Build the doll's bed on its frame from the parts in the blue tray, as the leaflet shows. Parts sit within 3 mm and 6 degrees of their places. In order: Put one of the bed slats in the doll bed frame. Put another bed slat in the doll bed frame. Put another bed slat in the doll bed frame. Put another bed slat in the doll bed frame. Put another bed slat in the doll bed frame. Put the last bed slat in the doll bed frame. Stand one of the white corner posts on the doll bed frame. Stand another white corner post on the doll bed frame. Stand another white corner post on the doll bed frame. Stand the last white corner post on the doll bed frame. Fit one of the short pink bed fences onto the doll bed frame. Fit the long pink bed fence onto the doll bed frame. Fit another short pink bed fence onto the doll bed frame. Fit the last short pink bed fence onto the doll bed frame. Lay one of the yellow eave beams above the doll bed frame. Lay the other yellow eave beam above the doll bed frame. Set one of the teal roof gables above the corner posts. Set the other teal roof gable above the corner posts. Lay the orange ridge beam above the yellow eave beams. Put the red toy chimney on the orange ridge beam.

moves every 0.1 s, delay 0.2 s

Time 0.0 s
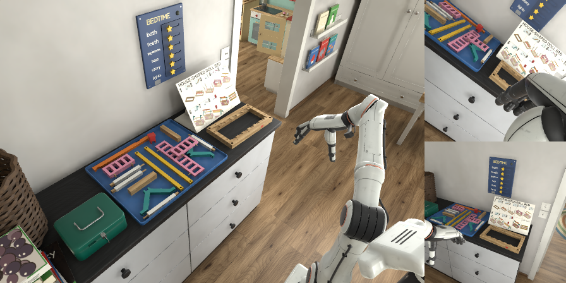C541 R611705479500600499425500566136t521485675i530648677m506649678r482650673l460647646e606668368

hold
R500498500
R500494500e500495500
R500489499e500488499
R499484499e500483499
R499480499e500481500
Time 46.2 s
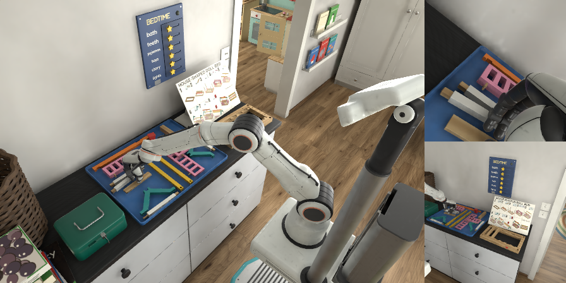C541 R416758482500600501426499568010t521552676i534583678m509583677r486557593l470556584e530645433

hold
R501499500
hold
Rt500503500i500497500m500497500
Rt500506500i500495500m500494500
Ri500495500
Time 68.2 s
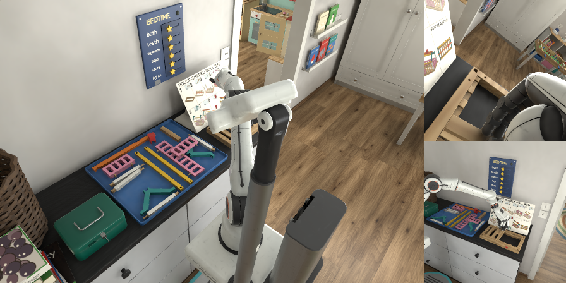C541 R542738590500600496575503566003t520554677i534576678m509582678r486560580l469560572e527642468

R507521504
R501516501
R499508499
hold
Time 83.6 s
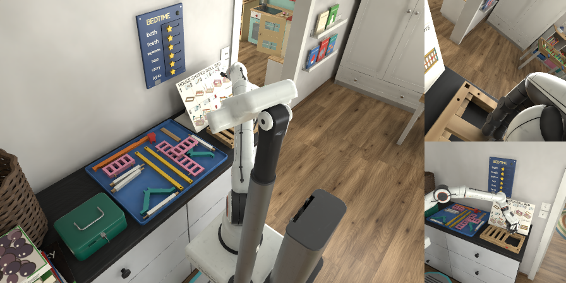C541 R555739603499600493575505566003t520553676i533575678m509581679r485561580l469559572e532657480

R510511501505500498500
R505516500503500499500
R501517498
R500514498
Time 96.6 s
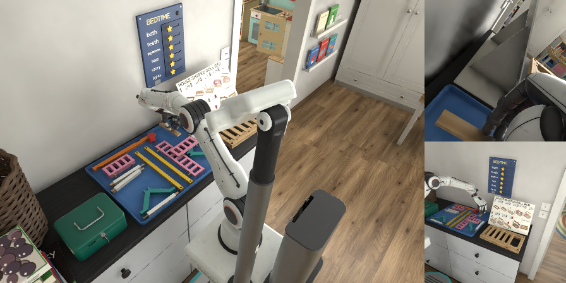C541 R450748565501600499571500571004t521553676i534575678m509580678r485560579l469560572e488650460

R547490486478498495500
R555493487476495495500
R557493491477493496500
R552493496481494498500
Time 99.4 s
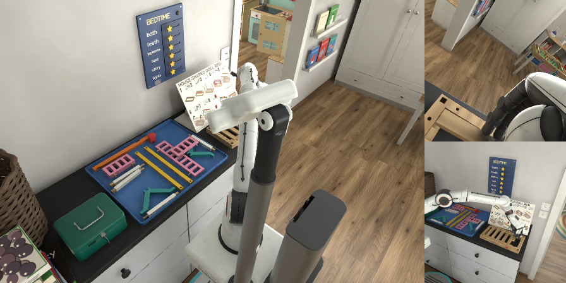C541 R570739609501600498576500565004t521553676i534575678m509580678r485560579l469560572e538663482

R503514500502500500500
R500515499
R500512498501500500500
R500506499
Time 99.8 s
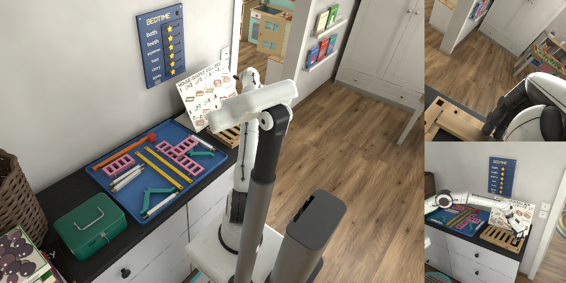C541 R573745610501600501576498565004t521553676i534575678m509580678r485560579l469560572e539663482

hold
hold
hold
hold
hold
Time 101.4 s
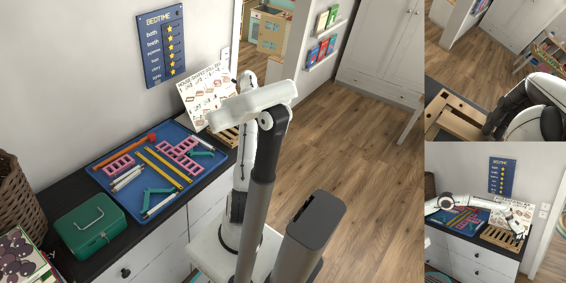C541 R572750610504600497576499565004t521553676i534575678m509580678r485560579l469560572e538668485

R500501499
R499500500
R498500500
hold
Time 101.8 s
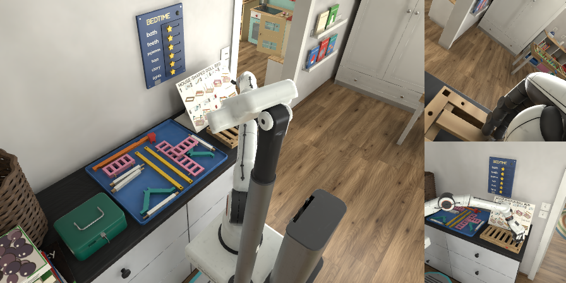C541 R572752610504600497576499565004t521553676i534575678m509580678r485560579l469560572e538669485

R499500499501500501500
R500501499502500502500
R501502498503500502500
R501502498503500502500
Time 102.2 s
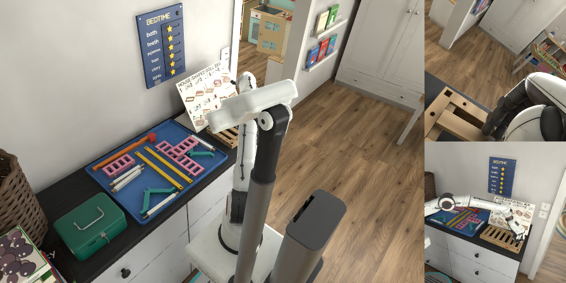C541 R571752611504600498576499565004t521553676i534575678m509581678r485560579l469560572e538669485

R500502498
R500502498
R500502498
R501502498500500501500
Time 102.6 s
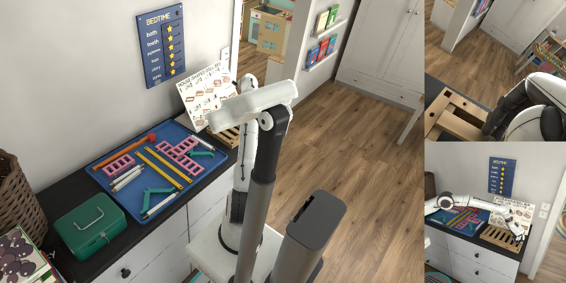C541 R572753611501600501576499565004t520553676i534575678m509581679r485560579l469560572e539667484

R502500499
R502499500
R502499500
R502499500
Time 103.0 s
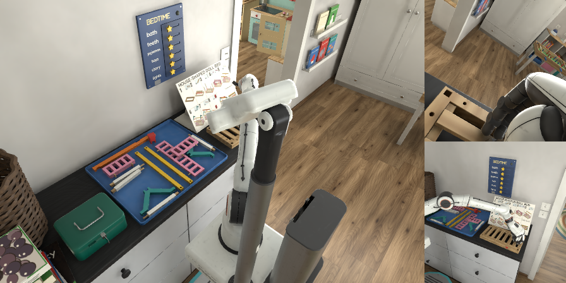C541 R572754611500600501576499565004t520553676i534575678m509581679r485560579l469560572e539667484

R502499500
R502499500
hold
R500500499
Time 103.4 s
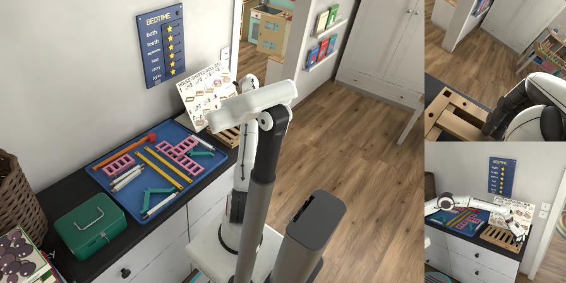C541 R572754611500600501576500565004t521552676i534575677m509580678r485560579l469560572e540668484

R499500498500500499500
hold
R500499498
hold
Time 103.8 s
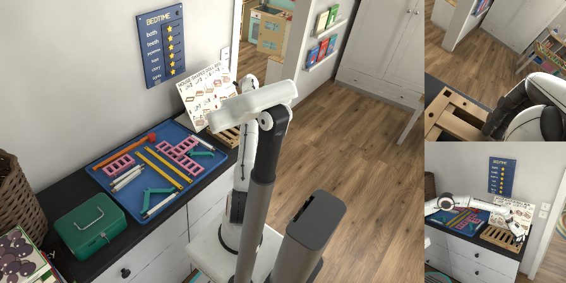C541 R572754611500600501576499565004t521552676i534574677m509580678r485560579l469560572e539668485

hold
Ri499498499r500501500
Rt501508498i499500500m500496499r500499502l501499502
Rt501503499i500505500m500500499r500497509l502497507
Rt501498500i500507501m500502500r500498507l501498507
Ri501507501m500503500r500498510l500499504
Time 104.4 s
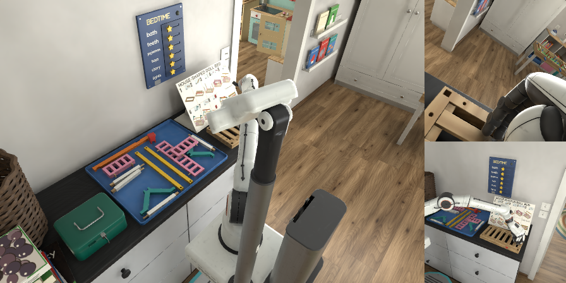C541 R572754611501600501576499565004t521553676i533575677m509580678r486560581l469559574e539668484

Rt500497500l500499502
Rm500501500r500499504l500500502
Rt500498501r500500502l500500502
Rl500500502
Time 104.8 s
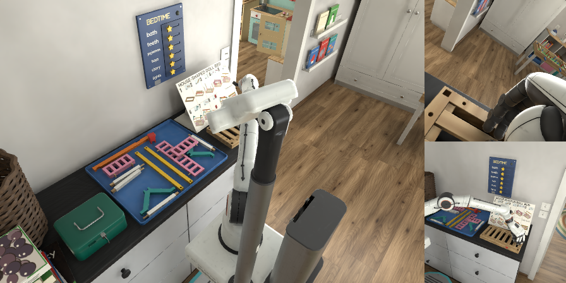C541 R572754611501600500576499565011t521551676i534582678m509583678r486557592l469557580e539668484

Rl500500502
Rl501499502
hold
Rl501499501
R500498498
R500492498t500498500
R500485499
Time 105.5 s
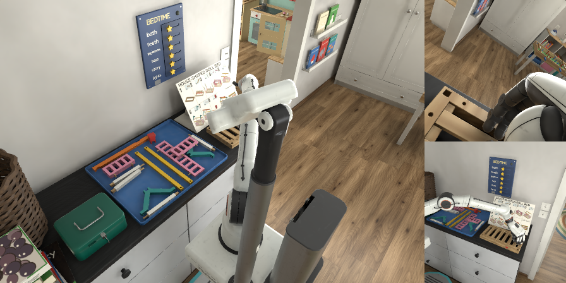C541 R572754611501600501576499565011t521550677i534583678m509583678r486557594l470556584e539668484

R500482499t500501500
R499486498
R499492498
hold
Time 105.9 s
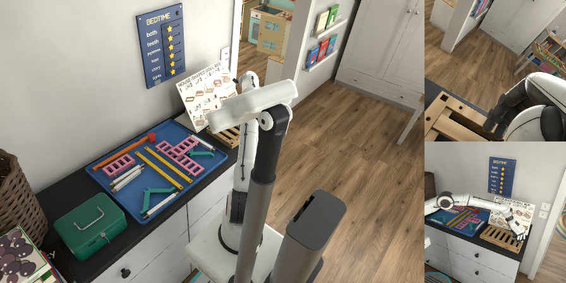C541 R572749611501600501576499565012t521550677i534583678m509583678r486557594l470556584e539666484

hold
Ri500501500
Rt520508499i501513502m501508503r500500501
Rt553529487i505562498m501537507r500498520l501497507
Rt566552466i505591482m500593496r495534566l495509540
Rt545568447i502589464m497610473r488606567l482559562
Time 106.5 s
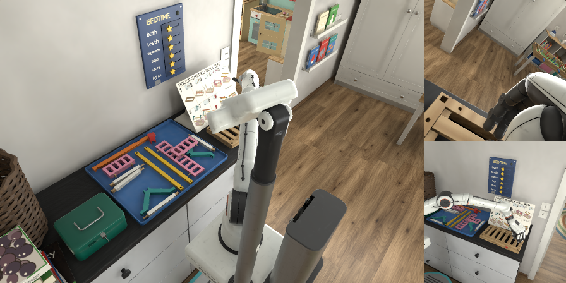C541 R572748611501600501576499565013t527552677i534587679m509585679r486557594l470556584e539666483

Rt503569440i499556464m496577468r490646513l466605533
Rt487543462i499527476l480599494
Rt489516486i499506494m499513488r501531483l493543485
Rt496500503i500494506m500495504r501499501l499512491
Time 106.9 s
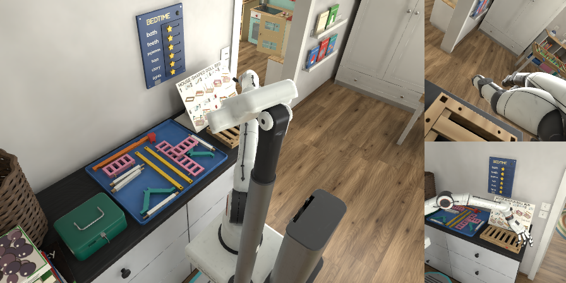C541 R572748611501600501576499565049t595628621i538693648m507702660r475662668l446615650e539666483

R500499499t496489514i502482517m500428528r502467521l501491507
Rt485479522i503467525m501361498r506395514l512441517
Rt472473521i503471520m501370436r509364459l525395484
Rt471479512m501431418r508405414l524410441
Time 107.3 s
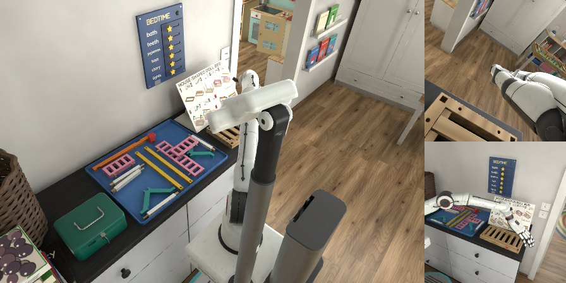C541 R572748611501600501576499565027t580641613i539693649m506686669r476687654l441662632e539666483

Rt481489504i500487506l520462434
Rt494496499l506496469
Rt499497501m500501492r500501494l501500493
R499498498t500498501l501500497
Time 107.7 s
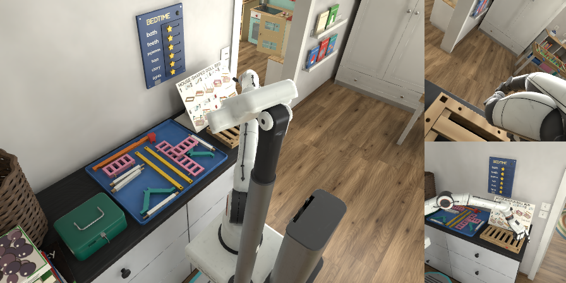C541 R572748611501600500576499565000t548614634i541662670m508556599r486552589l469552589e539666484

R494490495499499500500
R486484491497498499500l500500497
R470488484493496498500l500501498
R456497478490494497500
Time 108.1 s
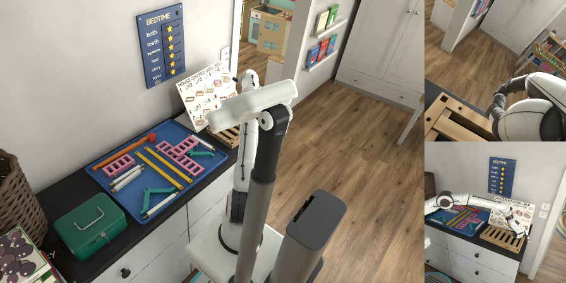C541 R571747610501600500576500565000t547611635i541656672m508557591r486553583l470552580e539665483

R448503473488493496500l500501499
R448504471487494495500
R446503469487493496500
R445501468488492496500
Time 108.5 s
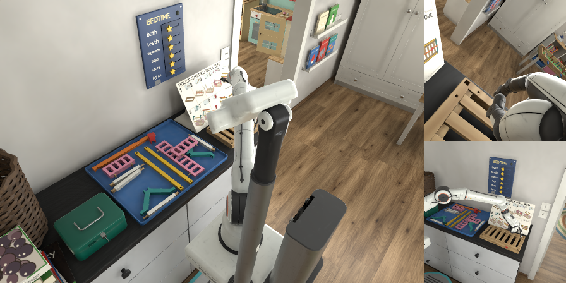C541 R555744601505599488571505570000t547611635i541656672m508557591r486553583l469553578e531659480

R448500467490492497500
R449498466490492499500
R451496464491492500500
R450495461492491501500
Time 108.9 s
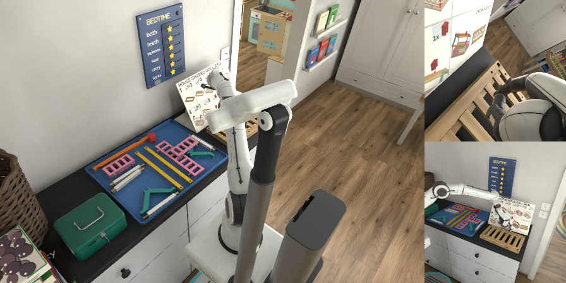C541 R532745587514595474563512577000t547611635i541656672m508557591r486553583l469553577e520653476

R452495460493491501500
R453494458493490502500
R455494458494490503500
R455493456495490504500
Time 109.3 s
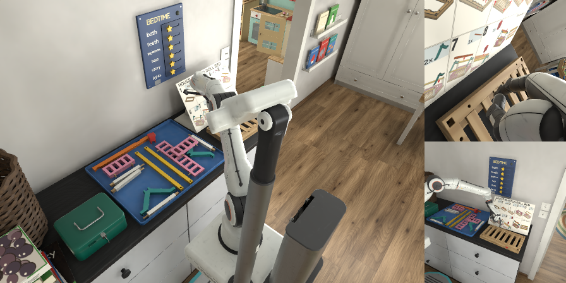C541 R511744571518592466553520583000t547611635i541656672m508557591r486553583l469553577e513645468

R456494455495490505500
R457494455495490505500
R458494456495490505500
R458495455496491505500
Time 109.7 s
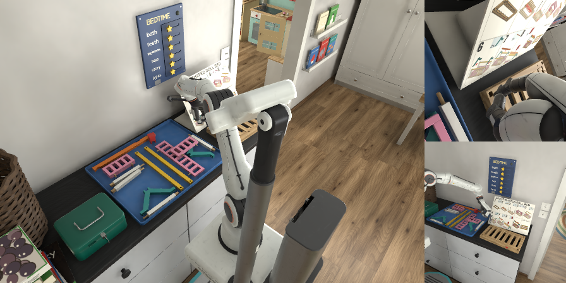C541 R492741552520591463538528588000t547611635i541656672m508557591r486553583l469553577e508635456

R457496454496490506500
R457496454496490506500
R457495455496490506500
R457496454496490506500
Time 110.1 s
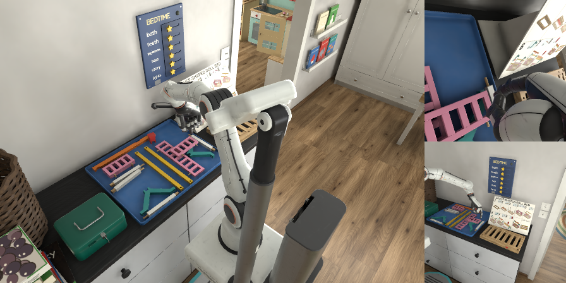C541 R473740533520590461522534591000t547611635i541656672m508557591r486553583l469553577e506629445

R457496454496489506500
R458497454496489506500
R459497454496490507500
R459497454497490507500
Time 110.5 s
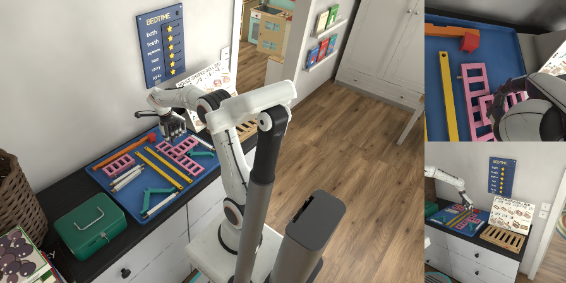C541 R455738514520590461505539592000t547611635i541656672m508557591r486553583l469553577e505624435

R460497455497490507500
R458497454496489507500
R461497455496490507500
R463497458497491507500
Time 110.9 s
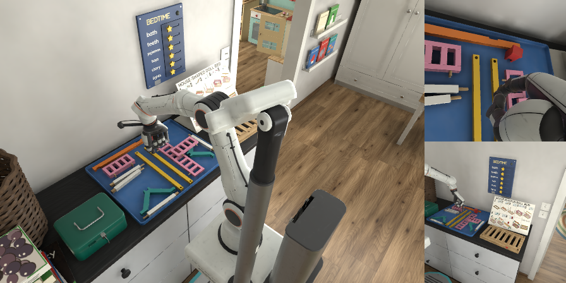C541 R437737494519590460486542590000t547611635i541656672m508557591r486553583l469553577e504622428

R468500463498492506500
R475504471498493505500
R485509482
R493512492498499502500
